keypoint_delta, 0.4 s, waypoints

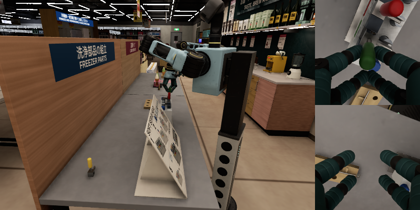R 183 254 1419, 0 100 0, 28 0 -96, 30, tips 19 -23 131, 19 23 131, -19 23 131, -19 -23 131. L 85 332 1221, -8 99 -12, -91 -12 -39, 9, tips 18 13 130, 19 -12 130, -19 -4 130, -19 5 130. Base. Camera 1375, 1 34 94, 100 -2 0

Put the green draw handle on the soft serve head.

R500500501499500505502500496t500500500i500501500m500499500r500500500 L500501503509502501493500494t500474486i503542466m500536468r500463468 B500500500
